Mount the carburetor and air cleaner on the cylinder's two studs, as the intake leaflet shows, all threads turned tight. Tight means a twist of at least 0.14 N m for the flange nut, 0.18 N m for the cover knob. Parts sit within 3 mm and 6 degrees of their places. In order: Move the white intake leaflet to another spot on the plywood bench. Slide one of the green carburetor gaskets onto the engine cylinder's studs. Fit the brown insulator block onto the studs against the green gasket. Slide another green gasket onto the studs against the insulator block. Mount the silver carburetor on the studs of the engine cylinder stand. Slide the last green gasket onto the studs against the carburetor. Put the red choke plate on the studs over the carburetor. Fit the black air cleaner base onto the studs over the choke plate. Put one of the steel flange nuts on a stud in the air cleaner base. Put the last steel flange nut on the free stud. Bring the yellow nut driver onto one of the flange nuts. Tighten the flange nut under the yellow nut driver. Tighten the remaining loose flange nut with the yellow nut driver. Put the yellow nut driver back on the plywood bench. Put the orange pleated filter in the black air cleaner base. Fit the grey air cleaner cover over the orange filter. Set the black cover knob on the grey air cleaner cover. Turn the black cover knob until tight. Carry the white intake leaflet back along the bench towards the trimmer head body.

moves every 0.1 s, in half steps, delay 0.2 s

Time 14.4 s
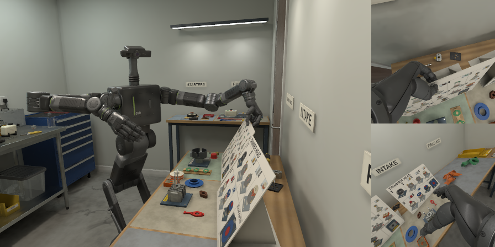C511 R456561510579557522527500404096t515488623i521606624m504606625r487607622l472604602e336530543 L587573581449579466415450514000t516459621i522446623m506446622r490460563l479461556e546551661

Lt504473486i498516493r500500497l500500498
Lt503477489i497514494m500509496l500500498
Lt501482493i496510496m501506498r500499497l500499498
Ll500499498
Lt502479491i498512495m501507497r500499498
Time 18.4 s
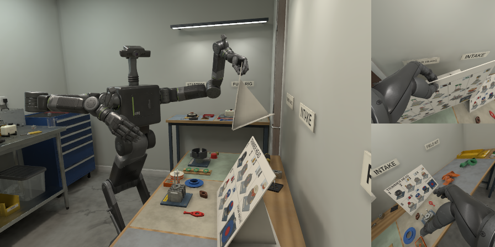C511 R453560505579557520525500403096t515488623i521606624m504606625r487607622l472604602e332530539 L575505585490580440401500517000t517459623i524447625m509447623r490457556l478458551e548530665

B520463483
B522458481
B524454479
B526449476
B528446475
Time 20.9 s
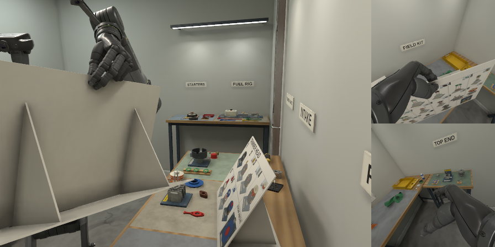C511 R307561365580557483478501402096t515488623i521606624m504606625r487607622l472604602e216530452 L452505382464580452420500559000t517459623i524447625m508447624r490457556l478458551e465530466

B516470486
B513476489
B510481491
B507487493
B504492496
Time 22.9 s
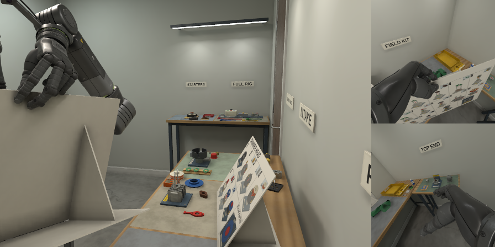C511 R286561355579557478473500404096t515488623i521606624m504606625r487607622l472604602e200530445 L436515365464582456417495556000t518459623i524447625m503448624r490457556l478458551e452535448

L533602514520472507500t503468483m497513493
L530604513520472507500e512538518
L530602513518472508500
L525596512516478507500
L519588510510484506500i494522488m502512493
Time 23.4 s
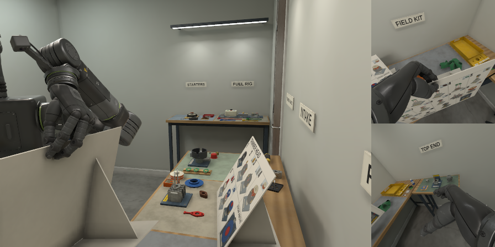C511 R287561355579557478473500404096t515488623i521606624m504606625r487607622l472604602e200531445 L444543368469587463407481532000t517459623i524448625m503448624r490457556l478458551e455545452

L510576506506492503500
L505560504
L502542504501498502500
L500532504
L499516503
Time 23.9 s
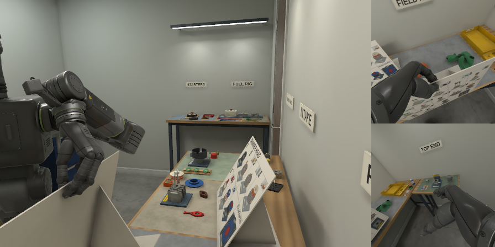C511 R287560355579557478473500404096t515488623i521606624m504606625r487607622l472604602e200530445 L446558368469588464406478525000t517459623i523448625m509448624r490457556l478458551e456553456

L499506503
hold
hold
hold
L499504503
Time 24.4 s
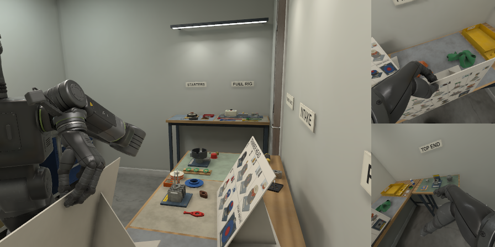C511 R287560355579557478473500404096t515488623i521606624m504606625r487607622l472604602e200530445 L446561368469588464406477525000t517459623i523448625m509448624r490457556l478458551e456555457

L501512502
L505518502501500502500
L513516499500500504500
L528514496501500511500
L542514493504500516500
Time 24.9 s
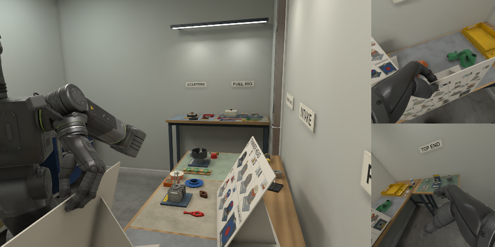C511 R287561355579557478473500404096t515488623i521606624m504606625r487607622l472604602e200530445 L446564368468588465406476525000t517459623i523448625m509448624r490457556l478458551e456556458

L552514490504500520500
L553514489505500522500
L552516487504500520500e497490495
L549518489506500519500
L544518489505500518500t504468482i495521489m496513493
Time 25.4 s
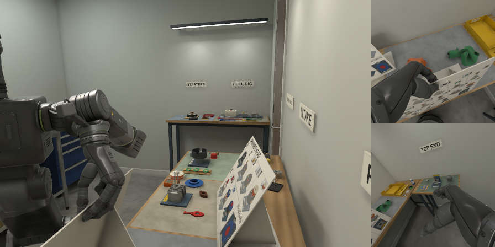C511 R287561355579557478473500404096t515488623i521606624m504606625r487607622l472604602e200530445 L457569365455583468411461524000t517459623i523448625m509448624r490457556l478458551e456556457

L537518493504500516500
L528512496502500512500
L517508498
L507502501
hold
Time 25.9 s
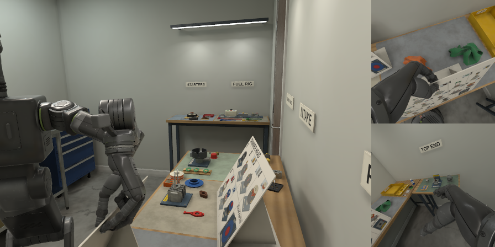C511 R287561355579557478473500404096t515488623i521606624m504606625r487607622l472604602e200530445 L465572363445578471416450523000t518460623i524448625m509448624r490457556l478458551e455554455

hold
hold
Lt502474488i495515493m497511494
L501502502501500502500t501491497i498505498m499503498
Lt500501500i502500500m500499500
Li504498500
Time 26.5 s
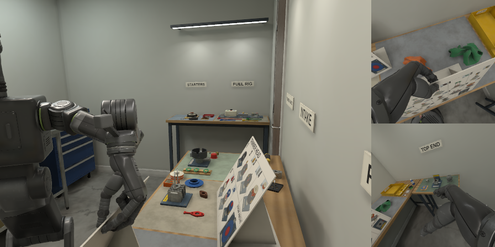C511 R287560355579557478473500404096t515488623i521606624m504606625r487607622l472604602e200530445 L465572363446579471416450523000t518460623i520448625m509448624r490457556l478458551e455554454

Lt500501499i501497500m500498500
Lt500501500i501497500m500497500
Lt499505500i501493500m501493500r500501501l500501501
Lt498512500i501488500m500488500r500501502
Lt497517500i500484500m499484501r500500505l501502505
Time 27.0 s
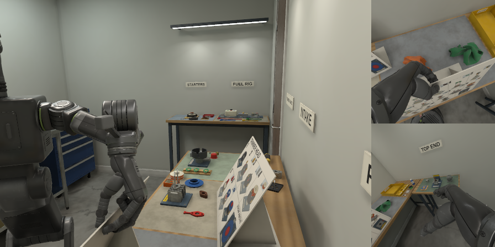C511 R287560355579557478473500404096t515488623i521606624m504606625r487607622l472604602e200530445 L465573363445578471417450523005t518464624i524444625m509444624r490457556l478458551e454554454

Lt498517500i500483500m498483501r500501504l501501504
Lt499510501m498489501r500501507l501502504
Li499494500m498494500l501502503
Lr500501505
Lr500500502l500500502
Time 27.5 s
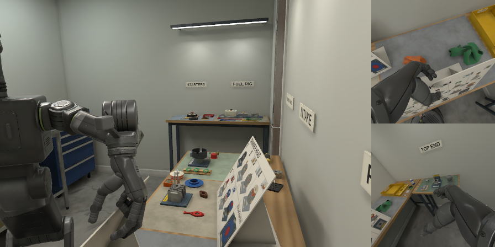C511 R287560355579557478473500404096t515488623i521606624m504606625r487607622l472604602e200530445 L465573363445578471417450523044t515483624i524424625m507424625r490459563l479461556e454554454

L502494504r500500502
L514478508
L525462516l500499501
L530456518
L525462516
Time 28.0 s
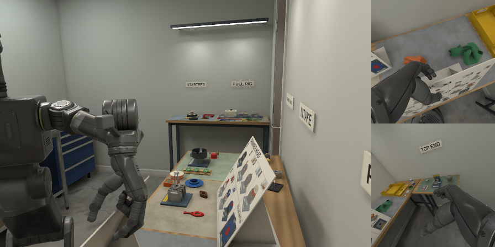C511 R287561355579557478473500404096t515488623i521606624m504606625r487607622l472604602e200530445 L467570364445578471417450522045t515483625i523423625m506423625r490460566l479461559e455552454

L521466514
L521468514
L515476510
hold
hold
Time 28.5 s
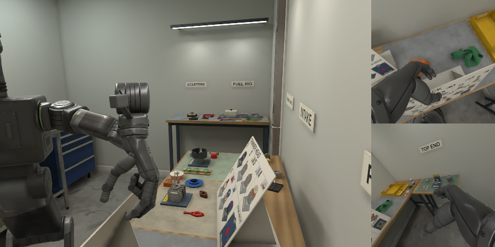C511 R287560355579557478473500404096t515488623i521606624m504606625r487607622l472604602e200530445 L472563367445578471417450523045t515483625i523423625m506423625r490460566l478461559e456548454

hold
Lt500501500i500498501m500501500
Lt500507501i499491502m499509497
Lt500517501i496482501m499525480
Lt500524499i495476499m500532460
Lt500522497i494480497m500521460
Li495489497m501508471
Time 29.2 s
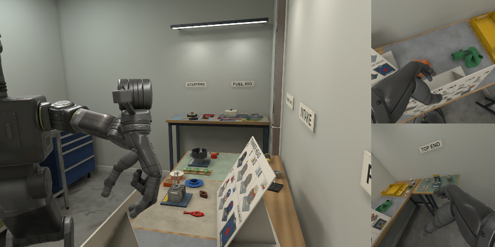C511 R287560355579557478473500404096t515488623i521606624m504606625r487607622l472604602e200530445 L473562367445578471417450523054t515495626i521410627m505441613r490460566l478461559e456547454

hold
Lm500501494
hold
Lm500500498
hold
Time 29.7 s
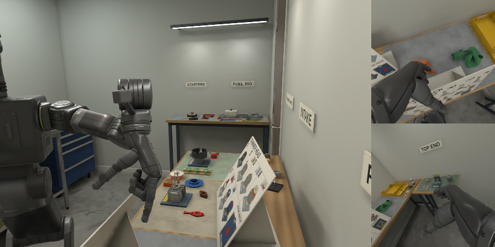C511 R287560355579557478473500404096t515488623i521606624m504606625r487607622l472604602e200530445 L473562367445578471417450523072t515512623i515395624m506456576r490460566l478461559e456547454

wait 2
B499503505
B496508515
B493515528
B489521540
B486527550
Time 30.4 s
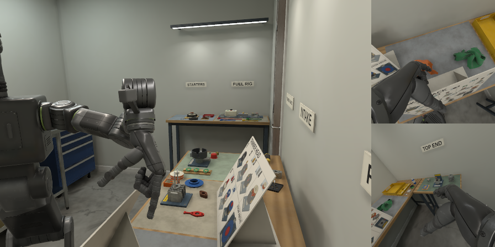C511 R293561354580557481477501403096t515488623i521606624m504606625r487607622l472604602e204530442 L478562374446579469416450519072t515512623i515395624m506456574r490460566l478461559e459547461

B483533560
B481537567
B479540575
B478542579
B477543582
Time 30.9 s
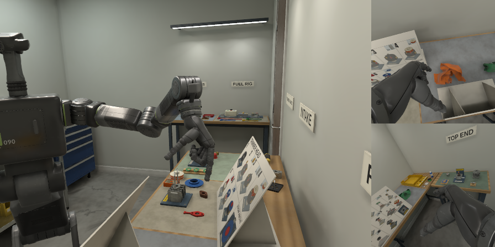C511 R337560364582557499498500400096t515488623i521606624m504606625r487607622l472604602e230530430 L513562423454578458414450501072t515512623i515395624m506456574r490460566l478461559e475548503

B476544583
B476543583
B477542580
B478540575
B481537568
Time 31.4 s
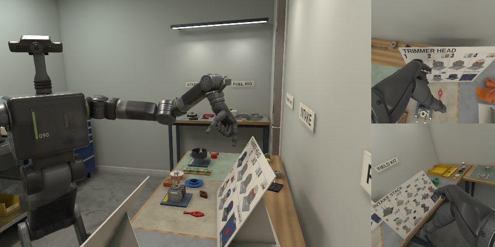C511 R389560389579557523527500404096t515488623i521606624m504606625r487607622l472604602e268530421 L541562497468578446417449476072t515512623i515395624m506456574r490460566l478461559e481547562

B483533561
B486527552
B489522541
B492516530
B496509517
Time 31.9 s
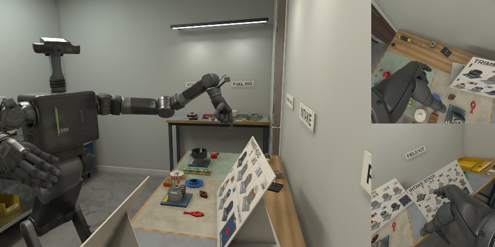C511 R420560416572557538547500412096t515488623i521606624m504606625r487607622l472604602e295530422 L547562553480578441424449459072t515512623i515395624m506456574r490460566l478461559e475547604

hold
hold
L500498496
hold
hold
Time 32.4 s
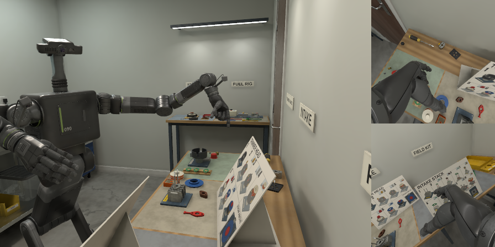C511 R424561419571557540549500413096t515488623i521606624m504606625r487607622l472604602e299530422 L546562559482578441425450457072t515512623i515395624m506456574r490460566l478461559e473547609

hold
hold
L498498501
hold
hold
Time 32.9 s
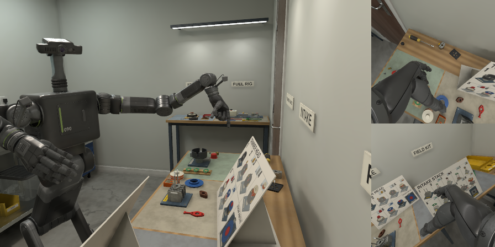C511 R424560420571557540549500413096t515488623i521606624m504606625r487607622l472604602e299530422 L547562560482578441425450457072t515512623i515395624m506456574r490460566l478461559e473547609

hold
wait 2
L478508514509512495500t500492502i500509502
L458516528518524492500t500486502i500515502
L446520539526532488500t500484500i500517497
L443516538525534487500t500488496i500512492
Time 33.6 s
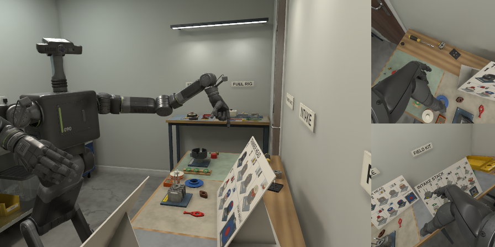C511 R424561419571557540549500413096t515488623i521606624m504606625r487607622l472604602e299530422 L545563561481580444423452458066t515509624i515399625m506456574r490460566l478461559e472549613

L445514537522534486500t499491491i500511485
L446512534522534486500t500489484i501510486
L449512535522534486500t500491486i500504492
L448512533521536484500t500495491i500503496
L446514534519536485500t500496496i500502499
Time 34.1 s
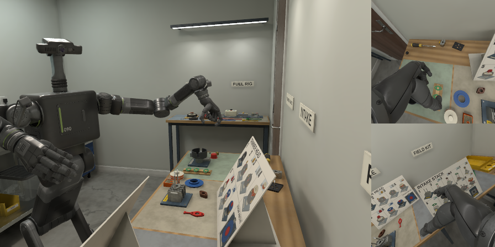C511 R424560420571557540549500413096t515488623i521606624m504606625r487607622l472604602e299530422 L532568571478592466409469474033t516487613i516422610m506456574r490460566l478461559e466553627

L446514534516536484500t500499500i500501499
L446518534515534482500t501491498i501508497m500500498r500500498l501500499
L449520535515536482500t500498499i500502499m500501500r500500499l501500500
L449526535514536481500t501493498i501507498m500500498r500500498l500500499
L450536534513536482500t500503500i499497501m500500501r500500501l500500501
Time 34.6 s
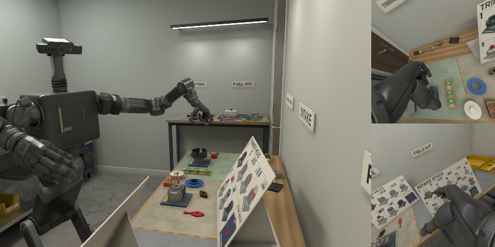C511 R424560420571557540549500413096t515488623i521606624m504606625r487607622l472604602e299530422 L520572579485598486401485498023t516480607i517427606m506456573r490460566l479461559e455551644

L450554530513534482500
L454574525511532483500
L466598517507522487500
L481614506503512494500
L493622495
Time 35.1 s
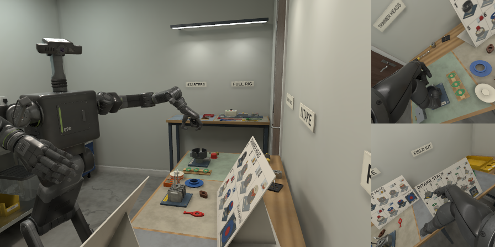C511 R424560420571557540549500413096t515488623i521606624m504606625r487607622l472604602e299530422 L509584587499600499403499525025t516481606i516425607m506456574r490460566l479461560e439539659

L500622491500502500500
L500618491
L499610494
L497594495
L500572496
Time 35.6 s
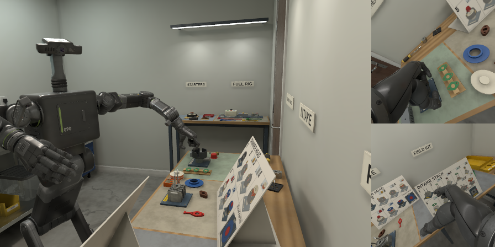C511 R424560420571557540549500413096t515488623i521606624m504606625r487607622l472604602e299530422 L507615586500600500404500528026t516482606i516425607m506456574r490460566l479461560e441546657

L500540496
hold
hold
hold
hold
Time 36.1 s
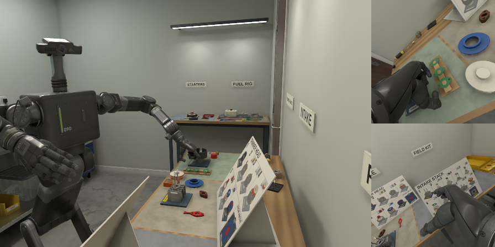C511 R424560420571557540549500413096t515488623i521606624m504606625r487607622l472604602e299530422 L507625586500600500404500528026t516482606i516425607m506456574r490460566l479461560e442551655

hold
hold
L502498499
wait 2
L502500499
hold
L501502497
L499514489498498501500
L496528480e511520487
L495536478
